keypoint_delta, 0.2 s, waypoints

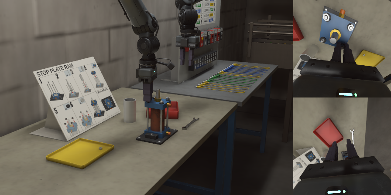R 187 309 1748, 0 100 0, 89 0 -46, 30. L 8 400 1458, 0 100 0, -29 0 -96, 12. Base. Camera 564, 0 26 96, 100 -1 0

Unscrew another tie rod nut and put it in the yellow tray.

R500500500499500500499500501 L500499500501500505498500496 B500500500
